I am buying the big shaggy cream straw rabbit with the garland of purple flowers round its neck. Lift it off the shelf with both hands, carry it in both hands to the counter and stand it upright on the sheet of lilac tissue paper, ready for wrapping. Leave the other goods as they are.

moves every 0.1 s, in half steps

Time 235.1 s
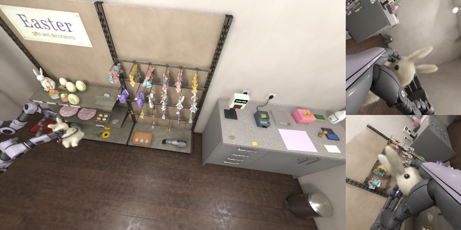C553 R284724383498500600598519502096t514496625i530643597m505653602r480645597l456622586e195769323 L281724390527491404406477476096t515512623i528380614m505369619r485406620l458386594e175757399

Lm500501499r499492498 B501505497
Rt500501500m500500499 Lm500503500r500495501 B501505496
Rt500501500 Lm500505501r501505504 B500506495
Lm500508503r501507504 B500507495
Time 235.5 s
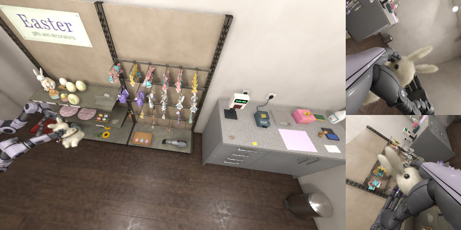C553 R284724383499501600598519501096t514496624i530643597m505653602r480645597l456622586e194769324 L281724391526491404405477477096t515512623i528380614m505370618r485404620l458386594e175757401

Rt500499500 Lm500509504r501508504 B501507495
Lm500507504r501507504 B501507495
Lm500503504r500503502 B501508494
Rt500501500 Lm500501503r500497499 B501509493
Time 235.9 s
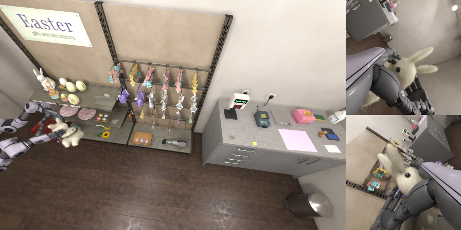C553 R284724384501501600598519499096t514496625i530643597m505653602r480645598l456622586e193769326 L281724391524491403405477478096t515512623i528380614m505376622r486413625l458386594e175757403

Lm500497500r499492496 B501509493
Lm500493497r499492496 B501509494
Rt500499500 Lm500492495r499493496 B501509493
Lm500494495r499492496 B501509493
